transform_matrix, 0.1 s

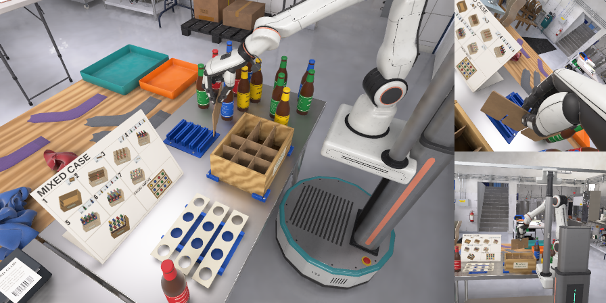R 588 288 255, 10 1 -99, 94 34 10, 0, tips 21 57 176, 34 75 178, 8 76 178, -14 61 79, -31 60 72. Base. Camera 137 1034 859, 34 -61 -71, -88 -48 0
matrix: -0.335 0.937 0.101 0.588 0.942 0.336 0.009 0.288 -0.025 0.098 -0.995 0.255; gripper: 0.000; thumb: 0.021 0.057 0.176; index: 0.034 0.075 0.178; middle: 0.008 0.076 0.178; ring: -0.014 0.061 0.079; little: -0.031 0.060 0.072
base: 0.000 0.000 0.000

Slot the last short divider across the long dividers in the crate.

matrix: -0.463 0.881 0.098 0.567 0.886 0.463 0.022 0.282 -0.026 0.097 -0.995 0.255; thumb: 0.024 0.081 0.167; index: 0.031 0.064 0.173; middle: 0.008 0.065 0.172; ring: -0.014 0.062 0.079
